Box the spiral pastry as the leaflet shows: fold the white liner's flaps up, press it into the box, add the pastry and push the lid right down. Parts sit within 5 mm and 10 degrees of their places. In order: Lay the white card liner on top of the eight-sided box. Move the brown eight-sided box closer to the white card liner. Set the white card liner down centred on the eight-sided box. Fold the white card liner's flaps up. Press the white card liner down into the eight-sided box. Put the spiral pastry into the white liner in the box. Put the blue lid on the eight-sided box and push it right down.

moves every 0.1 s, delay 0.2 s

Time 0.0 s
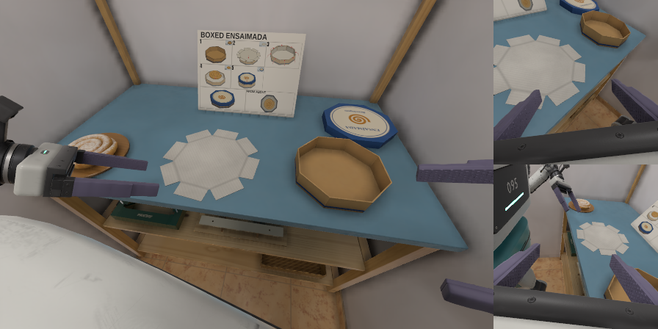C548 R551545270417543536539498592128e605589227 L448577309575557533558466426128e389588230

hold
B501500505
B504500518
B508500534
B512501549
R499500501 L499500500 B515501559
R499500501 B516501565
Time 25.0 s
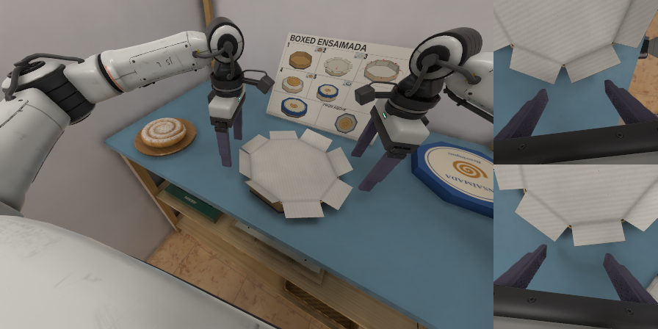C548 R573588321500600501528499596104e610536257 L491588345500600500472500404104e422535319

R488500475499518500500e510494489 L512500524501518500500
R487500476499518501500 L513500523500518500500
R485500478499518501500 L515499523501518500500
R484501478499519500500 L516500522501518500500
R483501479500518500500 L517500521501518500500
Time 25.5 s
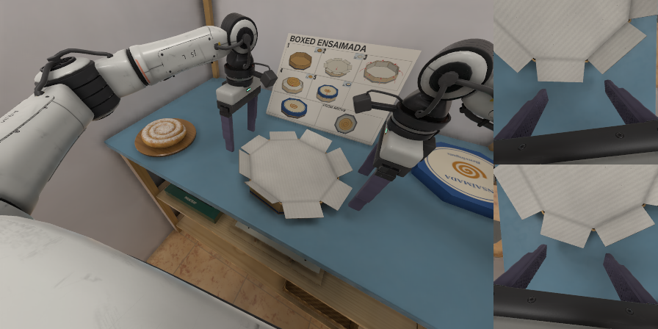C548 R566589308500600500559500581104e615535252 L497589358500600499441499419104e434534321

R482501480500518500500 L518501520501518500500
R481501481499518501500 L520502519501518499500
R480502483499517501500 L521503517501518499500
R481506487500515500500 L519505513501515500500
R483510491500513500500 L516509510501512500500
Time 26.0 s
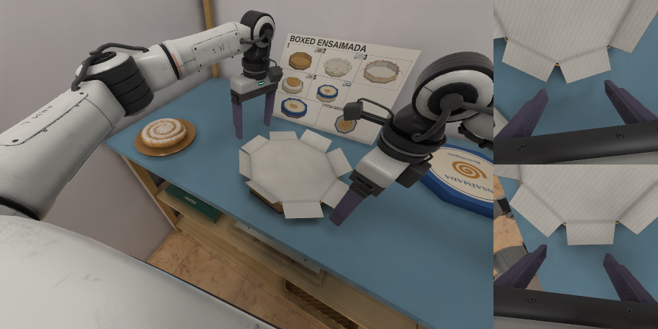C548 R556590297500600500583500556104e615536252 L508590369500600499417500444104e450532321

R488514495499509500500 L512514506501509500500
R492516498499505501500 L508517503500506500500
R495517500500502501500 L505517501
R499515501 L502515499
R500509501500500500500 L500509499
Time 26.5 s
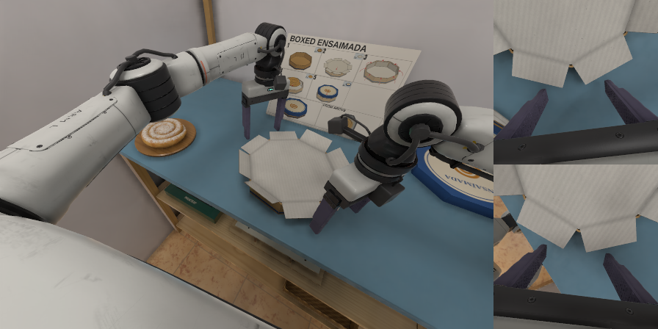C548 R550597294500600500590500543104e613540254 L513597372500600499410500457104e460535320

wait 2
R500500500
hold
R498500502 L501500498
R497500504 L502500495
R496499505 L503499494
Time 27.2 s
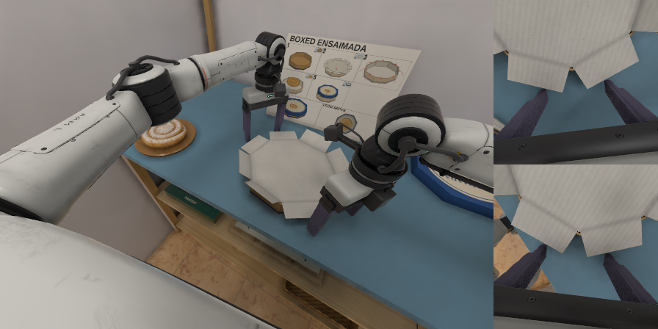C548 R550600295500600500590500543104e613541254 L514599372500600500410500457104e459536320

R496497505500501500500 L503497494
R497494505 L502494495500501500500
R498492505 L501492496
R498490506 L503491494
R497488507 L505490492
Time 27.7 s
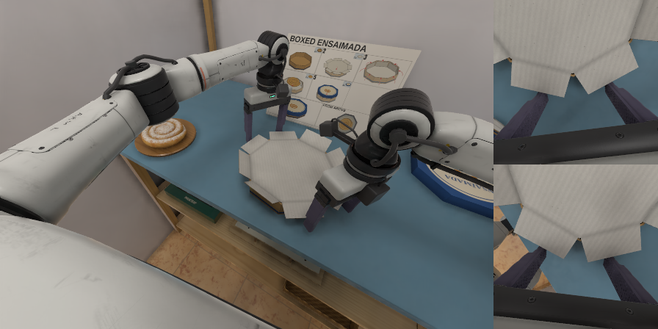C548 R549598297500600499591500542104e611540257 L514597369500600501410500457104e457535320

R497487509 L506489491
R497488509502500501500 L506489490499500499500
R496490510502499501500 L506491490498500499500
R496491510502499501500 L505492490
R495492510503500501500 L506492489497500499500
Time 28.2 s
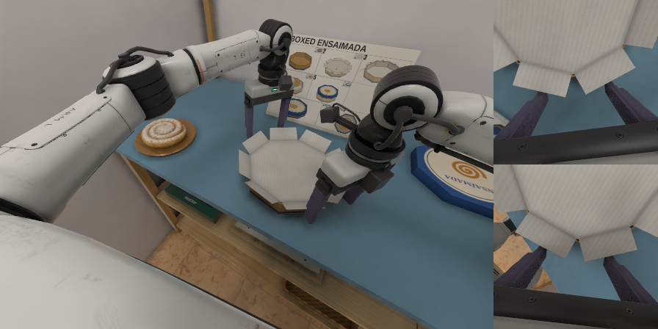C548 R548592299500600500590500543104e609537259 L516592367500600501410500457104e457532321

R495493511503500501500 L506493489497500499500
R495494511502500501500 L506494489498500499500
R496496510502500501500 L504496490498500499500
R496498509 L503497492
R497499507 L503499493
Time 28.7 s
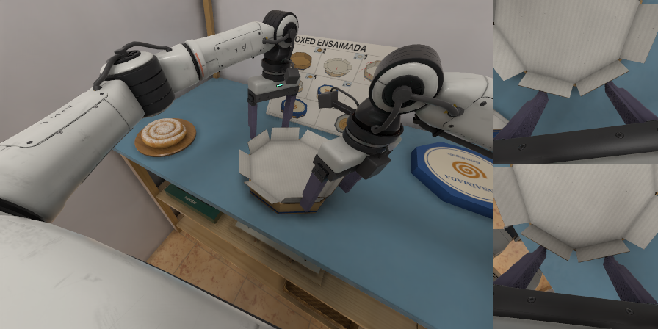C548 R545588305498600504590500543104e607535261 L518588361502600497410500457104e456531321

L502499496
R500500501 L501500498
R500500501
hold
hold
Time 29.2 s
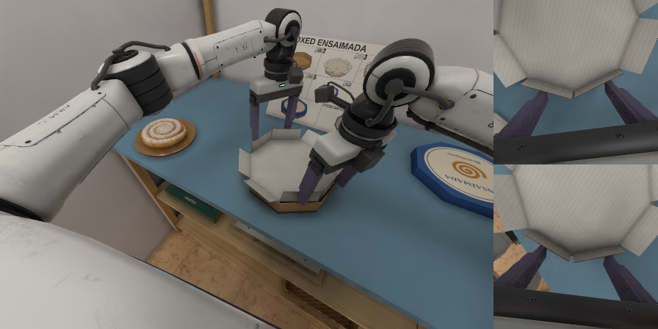C548 R544588307498600504590500543104e606535262 L519588359502600496410500456104e456531321

hold
R502499501501498500500 L498499499499498499500
R504498502501496500500 L497498498499496499500
R503500501500497500500 L497500499500497500500
R502503499 L498503501
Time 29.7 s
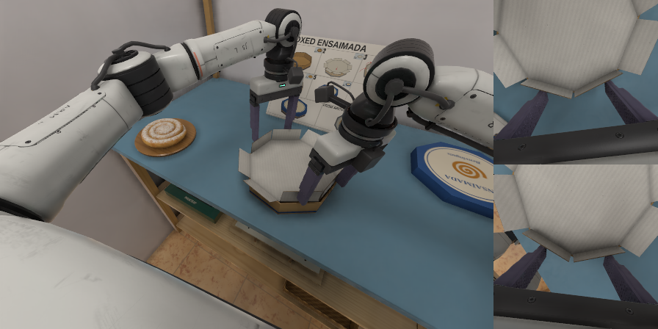C548 R545587307498600505589499546104e606535261 L519587359503600495411500454104e455532321

R503505495 L498505504
R504505492 L496504508
R507503487499500500500 L493503513501500500500
R509500483498500499500 L491501517502500501500
R509494483498500499500 L491494518502500501500
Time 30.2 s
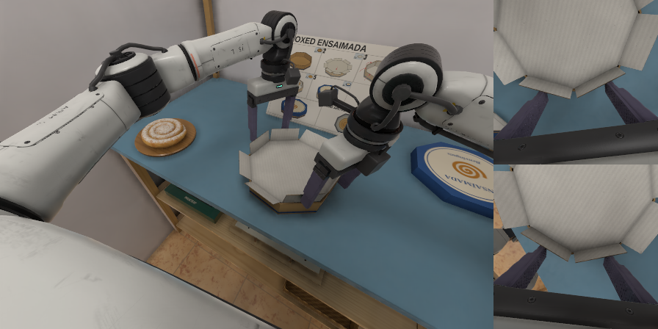C548 R547589305498600505588500547104e609536259 L517589361503600496412500453104e455532321

R507488486498500499500e507485493 L492487516503499501500e503495499
R503483493499502499500e504477496 L494483513503497500500e503489500
R498481502502505500500e500481499 L497483510502494499500e502489499
R494484512505508501500 L499485508501491498500
R491489519508510501500 L501490506500488496500
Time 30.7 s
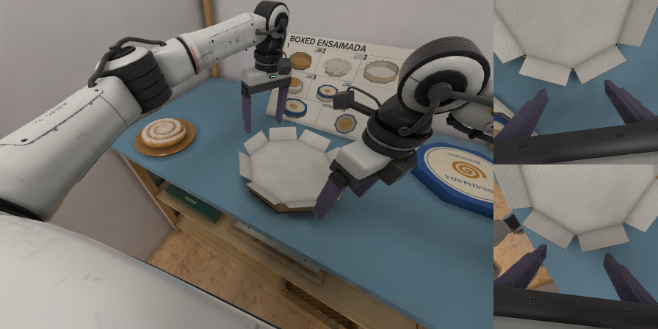C548 R550583299500600503589499545104e612529256 L513583370502600500413501450104e456528320

R488494524510511501500 L502494506500486495500
R487497526511512501500 L502497507501485494500
R487500527512513502500 L502499508501484494500
R487502527512514502500 L501500508500484494500
R487503526512513502500 L502499508500484494500
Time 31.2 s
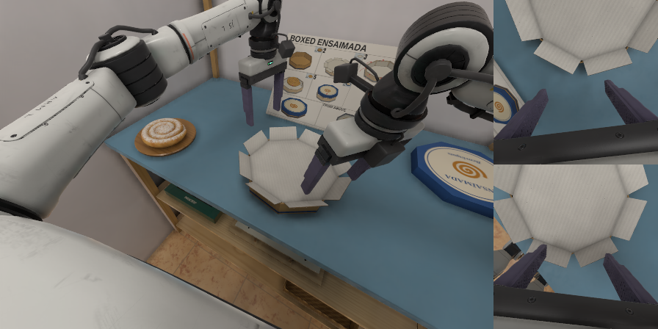C548 R544579310500598520597495525104e608527259 L514579373510599502429509430104e453527321

R487504526512513501500 L502499508500484494500
R488505526512513501500 L502499508500485494500
R488506527512513502500 L501499508500485495500
R489507525511512502500 L501499508501485495500
R489507523510511501500 L502499507501486495500
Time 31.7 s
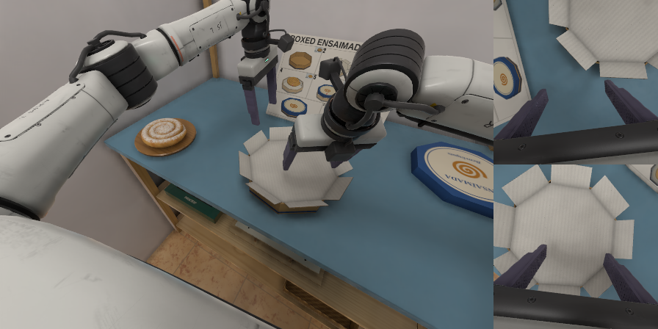C548 R537581326506590542600496495104e600528265 L514578378520598507457516411104e449529321

R491507519509510501500 L501499506500488495500
R493506515508508501500 L501499505500491496500
R497503509 L500499503500495498500
R499500503501501500500
hold
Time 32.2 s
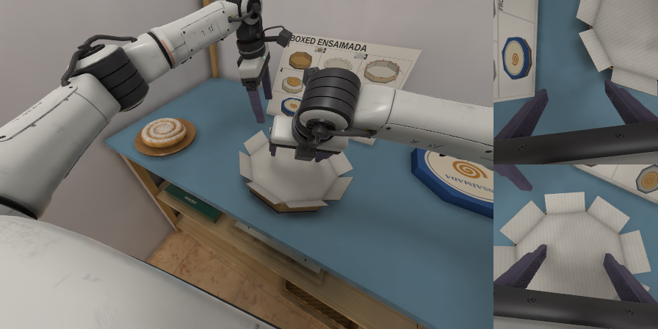C548 R532585336512584553598500479104e593531270 L515578381525596513477519405104e445530322

R500500499
R500501499 L500500500500499500500
R500506500 L501500501500497499500
R500512500 L501500503500494498500
R500516500 L500500505500491497500
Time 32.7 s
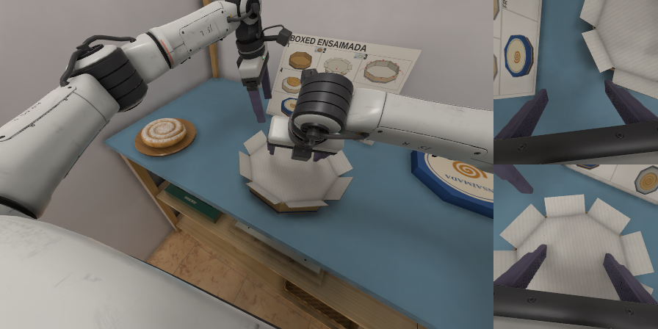C548 R532586336512584554598500479104e593532270 L515578381526596513479519404104e445530322

R500517500 L500499506501490496500
R500516500 L501499506501489496500
R500516500 L501499506500488496500
R500516500 L501499506500488495500
R500522500 L501500508500488495500
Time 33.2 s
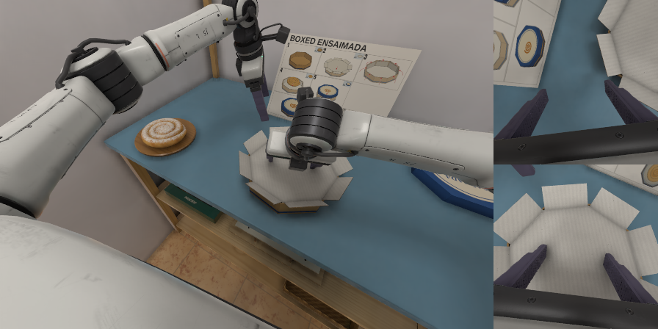C548 R532593336512583555598500479104e593536271 L515577385530593520502520402104e442531322

R501527500 L501500509500488496500
R501532499 L501500509500489496500
R501534499 L501502508500489496500
R500515501 L501499506500490496500
R500509499 L500497503500491497500
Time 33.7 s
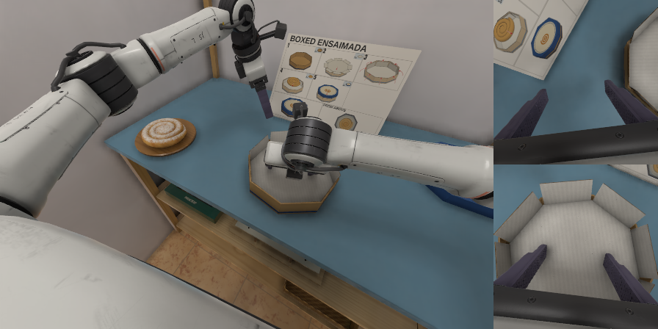C548 R532602335513584553598499478104e592540270 L515577388532591527524520405104e439532321

R500508500 L500499504500493498500
R500505500 L500501503500496499500
R500503500
hold
hold
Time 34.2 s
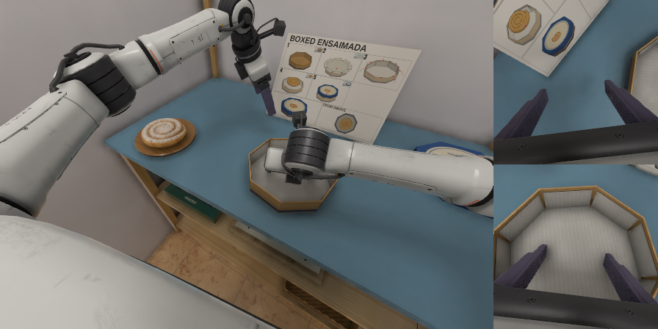C548 R532604336512583554598500479104e593542270 L516576390532590530534519408104e438533322

R500491498e501493500
R500479496e502486500
R500468497e502482500 L500500501
R502465499500501500480e501481501 L500500502501498499480
R508468505499502499500e500481500 L501501505501496498500
R513474512498502499460 L500501508500493497460
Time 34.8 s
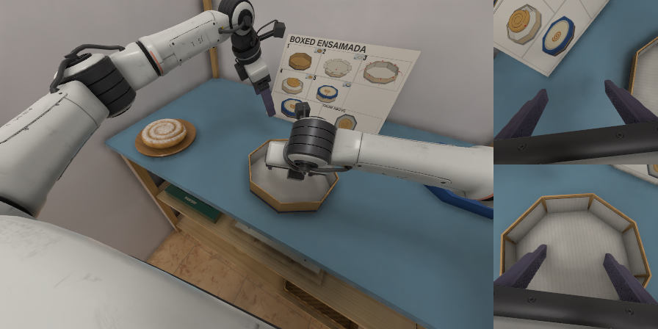C548 R533593335512584554598500478104e594535270 L516577390532590531535519408104e438533322

R520483522498504498460 L501500512500490495460
R526491529498505498460 L501501515501488494478
R530496533499506498480 L500503518501486494500
R532498536500506498500 L500504519501485494500
R533500536500506498500 L501505519501486493500
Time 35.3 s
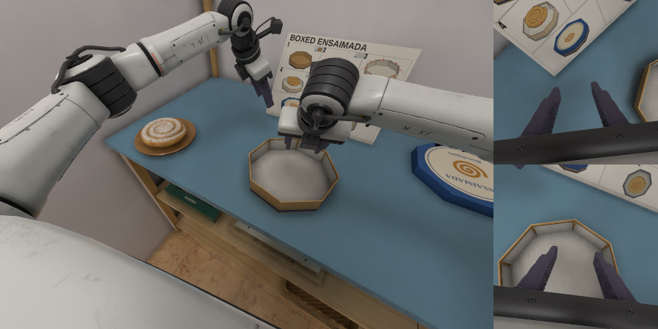C548 R544583347519585549595496470064e593529270 L516577397533586538554516418056e439534322

R533500536502507498500 L500506519500486493500
R534500536503507499500 L500506520500486493500
R533501536505507499500 L500507520501486493500
R532501535506507499500 L500508520501487493500
R529500532506507500500 L500508519501488494500
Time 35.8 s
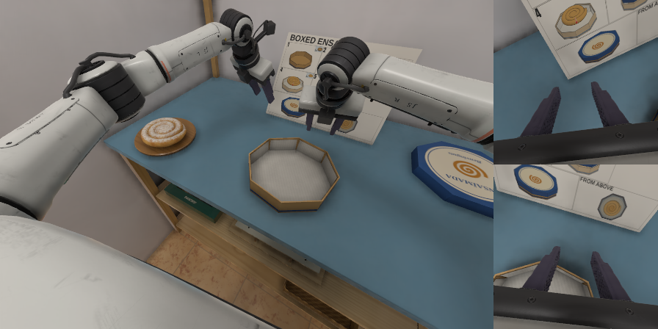C548 R563583367527583548591495458057e587530273 L515580408532582548576507436056e442536322

R526500527507506501500 L500507516500490494500
R521500521506505501500 L500506512500493495500
R511500512504503500500 L499503508500496498500
R502500505 L500501503
L501499500501500500500
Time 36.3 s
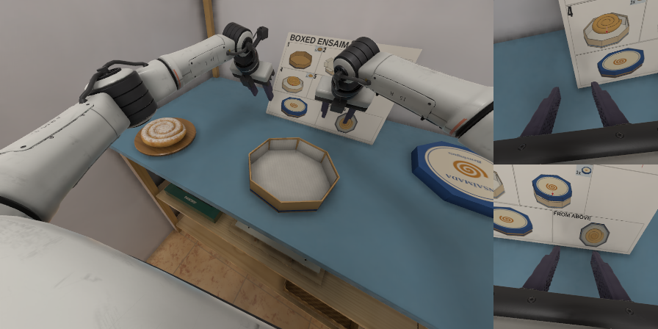C548 R575583380531579552586500449057e582532275 L515584415532579553586500449056e447538321

hold
L499501500
B500500501
B499500507
B498500518
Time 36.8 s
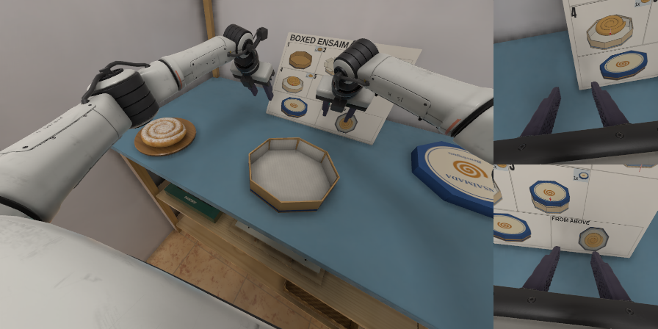C548 R575584380532579553586500449057e582532275 L515584415532579553586500449056e447539322

B496500531
R498500500 L498500500 B495500543
L498499500 B494500554
L498500500 B493499562
R499499501 L499500500 B492499568
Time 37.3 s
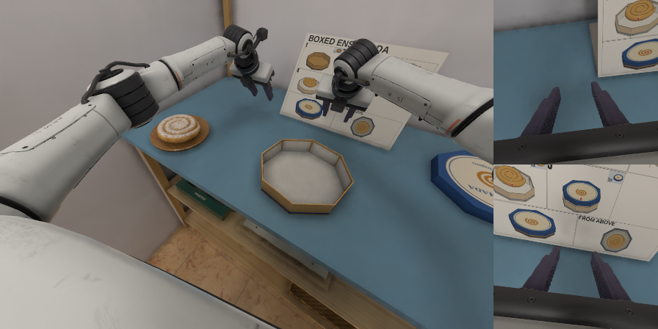C548 R574584380531579553586500449057e582532275 L515584415531579553586500449056e446539322

R499499500500499500500 L500500500500499500500 B491500572
B491500574
R499500500 L499500500 B492499574
B492499570
B492499564
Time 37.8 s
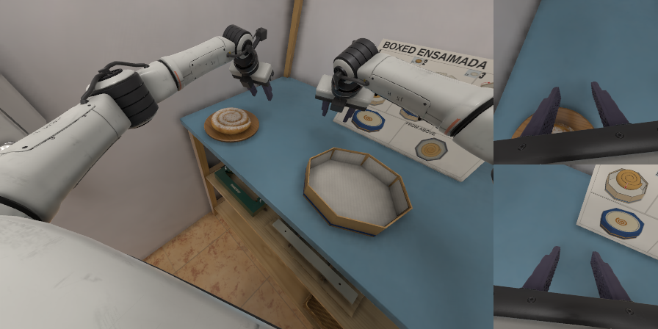C548 R574584380531579553586500449057e580532277 L515584416531578554586500450056e443539320

B493500557
R501500500 L501500499 B495500547
R502500500 L502500500 B496500536
B497500524
B499500511
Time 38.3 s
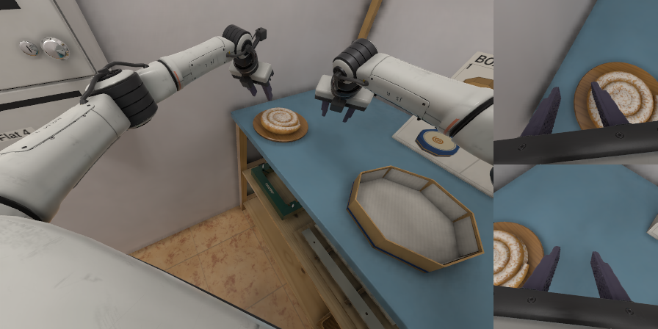C548 R574584380531579553586500449057e582532275 L515584415531578553586500449056e446539321

R502500499 L502500500500501500500
R502501500500501500500
hold
hold
hold
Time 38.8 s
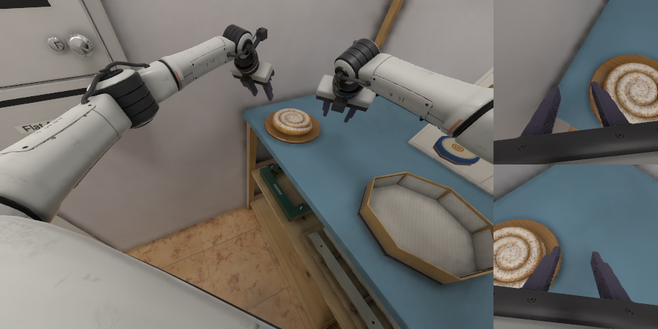C548 R575584380532579553586500449057e582532275 L515584416532578553586500449056e447539322

hold
R500510501 L500510501
R499521502 L500521501
R499528503 L501529501
R499529503 L501529501
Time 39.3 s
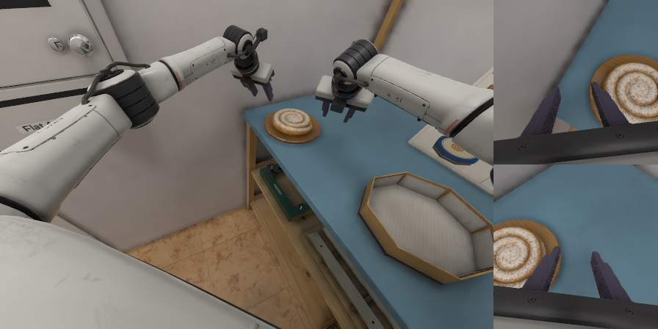C548 R575588381532579553586500449057e581535275 L515588416532579553586500449056e447541321

R497526503 L503526499
R495520503 L505520497
R493512503 L506513496
R493506504 L507506496
R493502504 L507502496
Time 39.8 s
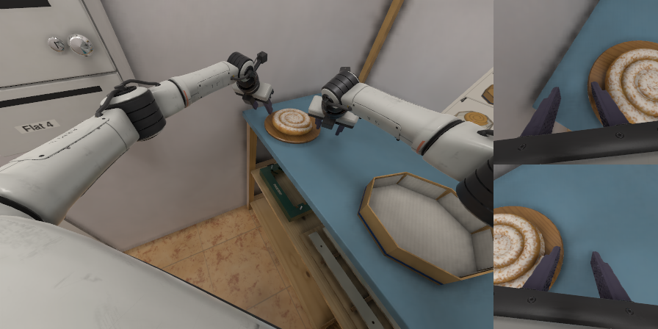C548 R572600382532579553586500449057e577541276 L517600415532579553586500449056e449546321

R494501503 L506501496
R494501503
L506501496
hold
hold
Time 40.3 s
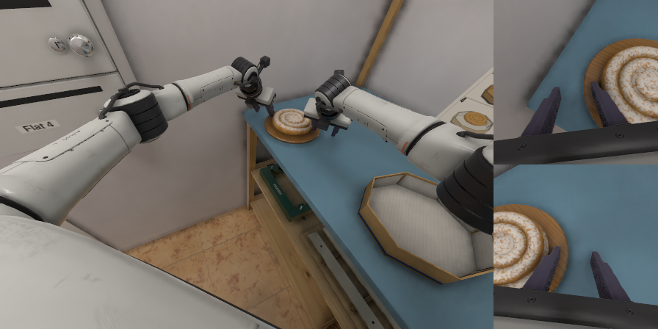C548 R571601383533579552585499448056e573541277 L518601414531578554586501450056e449547321

R495495502 L505495497
R495489502 L506488497
R495482501 L507481496
R497479498 L509479492
R501481491 L513481486
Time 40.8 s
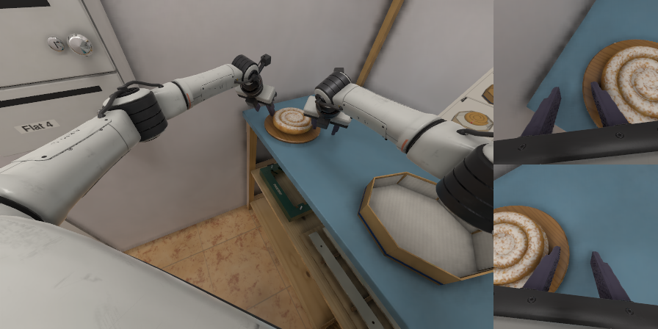C548 R571597383533579552585499448056e573539277 L519597414530579554586501450056e449544321

R505485484 L518485479
R512489475501500501500 L525489470500502499500
R517494467 L530493463499503499500
R520496462500500501500 L532497458499503499500
R521497459500501502500 L533498456
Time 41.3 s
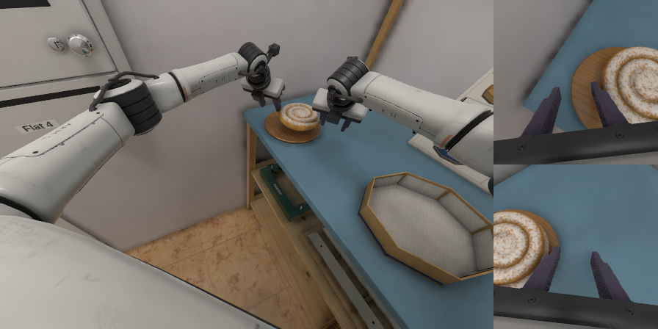C548 R578591372534578552585499447056e592535271 L527590403531579554586501449056e447542321

R521497459500501502500 L533498455499503498500
R521497459500501501500 L533498455
R520497458500501501500 L532498455499503499500
R520497458 L532497454
R521497458500501501500 L531496454499503499500
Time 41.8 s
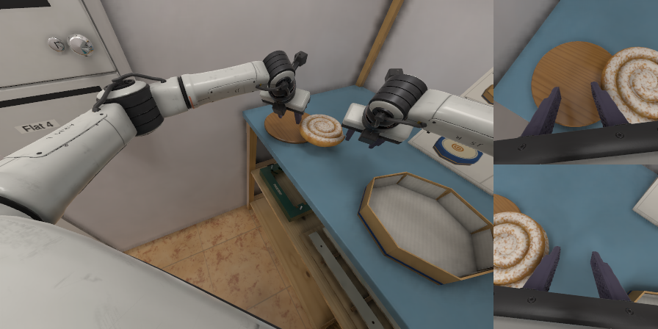C548 R592590349535578551583499445056e613535254 L543590381532579553585501447056e450543321

R520497458 L531497454500504499500
R519496458500501501500e524497460 L530497454
R519496458e521496458 L529496454499503499500
R519496458500501501500e518496455 L529496453
R519496457 L528496453499503499500
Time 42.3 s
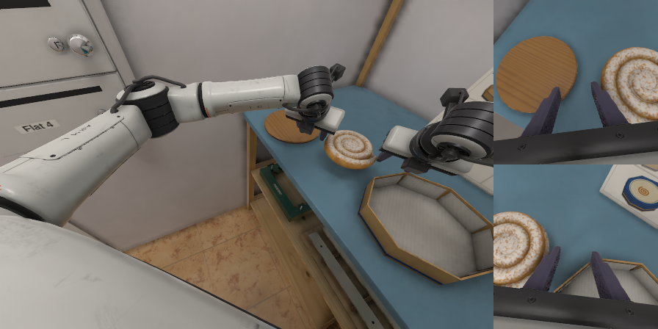C548 R604589328536578550582499443056e627534233 L556589360533578552583502445056e460543319

R519496457500501501500 L528496453
R518495457501501501500 L527495454499503499500
R518495457501501501500 L526495454499504499500
R518494457500501501500 L526495454
R517495458500501501500 L524495455500503499500
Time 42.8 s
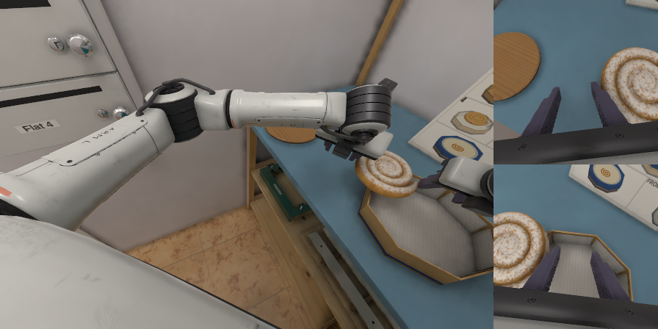C548 R617587301537578550580499441056e634534206 L571587335535579551581501442056e474542315

R515495461 L522494458
R512496467 L519495464
R509496474500501500500 L516496471499502498500
R504498486 L510498482
R500499496
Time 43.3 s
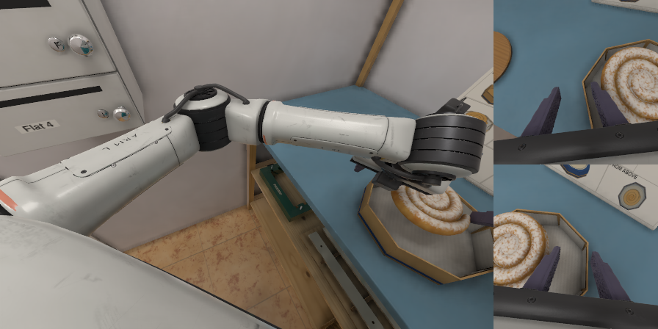C548 R625585283538579549579499439056e631534181 L580586317536579550580501440056e487541308

R498499501501499501500
L502498497
hold
hold
R499505502 L503506498
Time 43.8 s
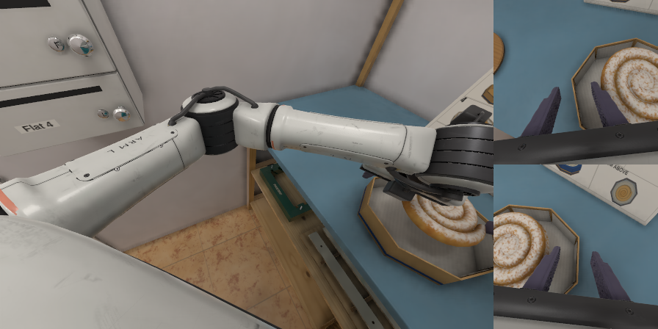C548 R627585280538579549579499439056e630534179 L582585314537578550580500440056e487541308

R499512502 L503512498
R499518501 L503517498
R499520501 L503520498
R499521501 L503522498
R499521502 L502521499
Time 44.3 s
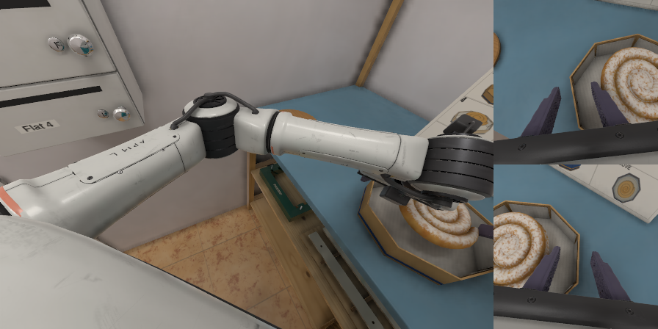C548 R627591281538579549579499439056e630535179 L583591315537579550580500440056e487544307

R498518501 L502518498
R498515501 L501515498
R498511501 L501511498
R498507501 L501507499
R500503499 L500503500
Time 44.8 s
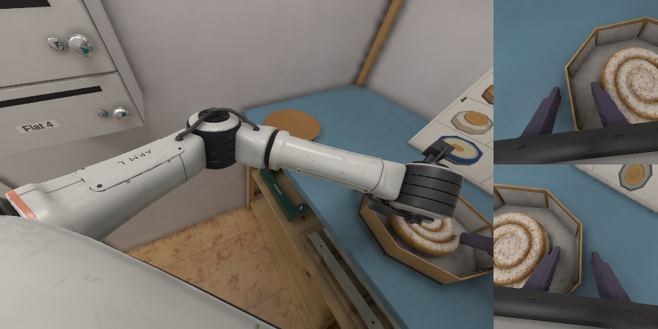C548 R627602281538579549579499439056e631536180 L583602314537579550580500440056e487549307

R501501498 L498501501
R503501497 L496501502
R502501497 L497501502
R501501498 L498501501
R501500499 L499501501
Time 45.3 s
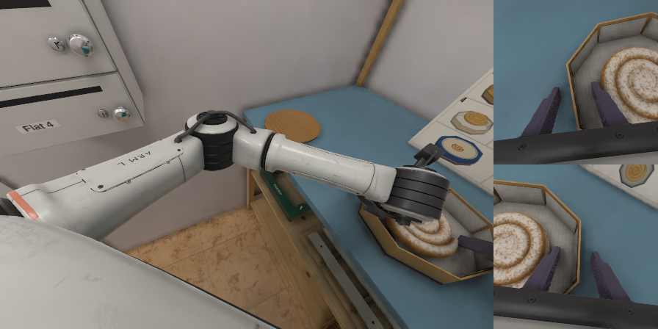C548 R629603280538578549579500439056e630535178 L582603316538578549580500439056e485550308

hold
L500501500
R499500500
R500500500 L500501500
hold
L500501500
hold
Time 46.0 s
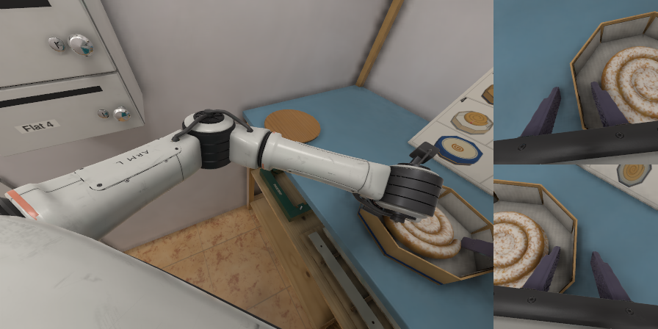C548 R630602279538578549579500439056e630535177 L581603316538578549580500439056e484550308

hold
R501499499 L498499501
R503497497 L497497502
R504491497 L496491504
R504484497 L496484503
R504476497 L497476502
R505471499499501500491 L498470501500500501491
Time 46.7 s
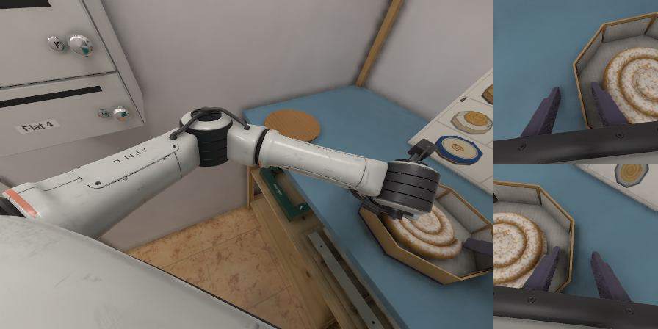C548 R631599278538579549579500439057e629535174 L579599317538578549579500439056e483548310

R511471499499503500500 L499470501
R519475500499506501460 L500475501500500500460
R530484499498510501460 L500483500500500500465
R539492499498512501464 L500490500500500500474
R546498499497514501500 L501495501
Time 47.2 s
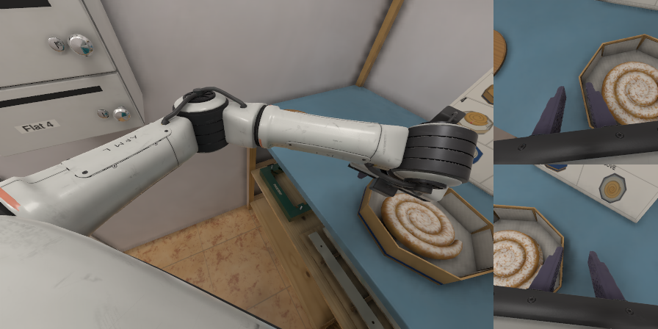C548 R640585277541580544574500432016e629534175 L579585317538579549579500439012e483541311

R550501498497516501500
R551503498497516501500 L500500500
R552503497497516500500
R552502496498516499500e505498521 Le500500501
R552502496498516498500e504498522
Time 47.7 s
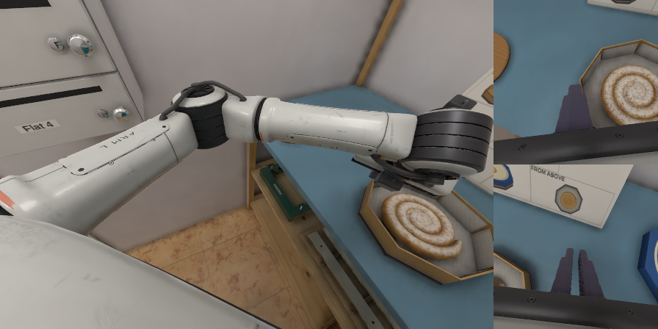C548 R667585277549583526551497414000e632534184 L579584317538579549579500439000e483540311

R553501496499516497500e503499524
R552502494499516497500e503500525
R550501494499515496500e502499526
R546500494499513496500
R539500495500511496500
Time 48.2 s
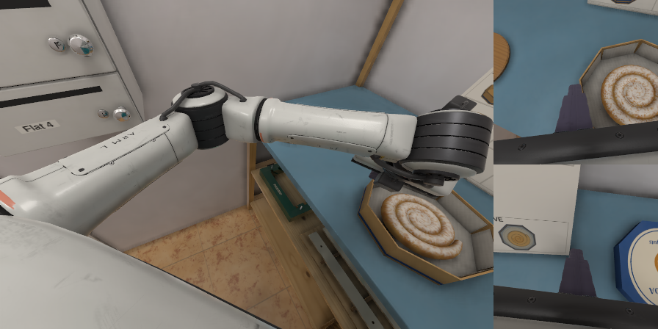C548 R695587274556582508524493403000e634534197 L579584318538579549579500439000e483540310

R531501496500509496500
R518500498500505497500
hold
hold
hold
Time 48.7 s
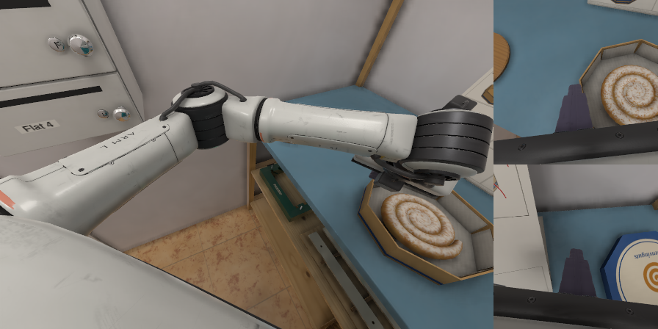C548 R708587272560580500510492401000e634534205 L579584318538579549579500439000e483540310

B501500499
B504500490
B511500475
R502501498 L501501500 B519499459
L502501500 B526499446
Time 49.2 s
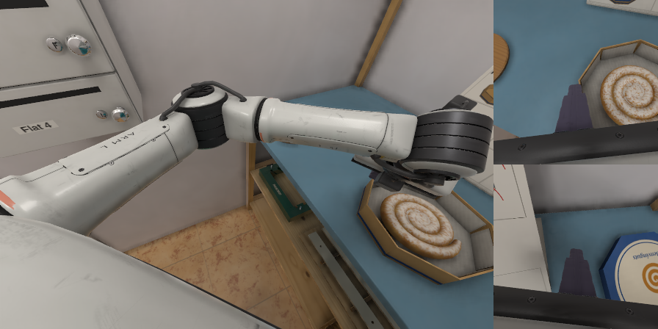C548 R708586273561580500510492401000e634534204 L579584318538578549579500439000e485540312

R501501499 B530498437
R500500499 L501500499 B530498435
B528498439
B524499447
B519500460
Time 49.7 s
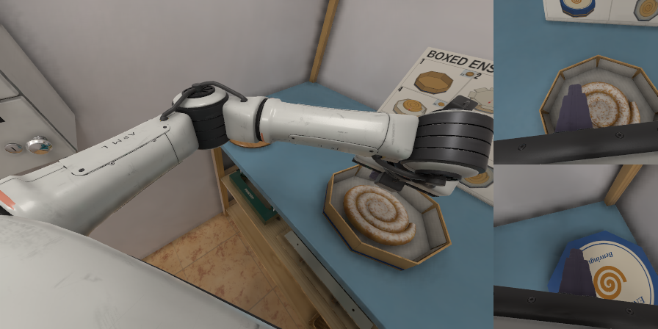C548 R708587272560580500510492401000e634534203 L579584317538579549579500439000e486540312

R499500501 L499499500 B511500476
L498499501
R499499501
hold
R500500501
